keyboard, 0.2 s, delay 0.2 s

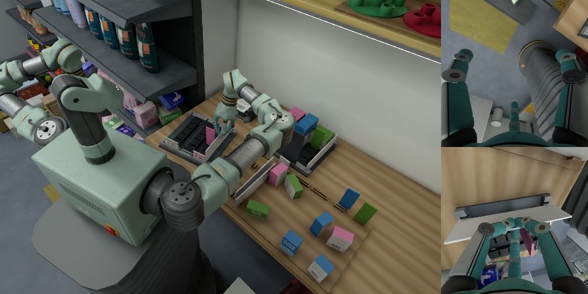R 11 830 798, -17 97 -18, -89 -23 -40, 0, tips 0 -6 147, 6 3 146, -9 6 147. L -505 725 832, 0 100 0, 97 0 22, 142, tips 0 82 147, 71 -41 147, -71 -41 147. Base. Camera 929, 0 75 66, 100 -1 0

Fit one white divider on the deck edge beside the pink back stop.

R> f8 s1 z7
